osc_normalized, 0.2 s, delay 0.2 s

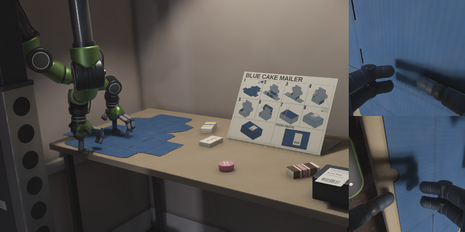R 277 10 798, 53 -1 -85, 85 -1 53, 34, tips 0 -26 129, 12 25 131, -12 25 131. L 480 28 792, 7 -48 -88, 5 88 -48, 30, tips 0 22 127, 12 -25 130, -12 -25 130. Base. Camera -941 -1448 1423, 74 62 -26, 62 -78 -7

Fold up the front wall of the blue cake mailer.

[0.022, 0.002, -0.016, 0.000, 0.000, 0.000, 0.47, 0.000, 0.000, 0.000, 0.000, 0.000, 0.000, 0.000, 0.000, 0.000, 0.000, 0.000, 0.000, 0.000, 0.000, 0.000, 0.15, 0.000, 0.007, -0.003, 0.000, 0.000, 0.000, 0.000, 0.000, 0.000, 0.000, 0.000, 0.000]
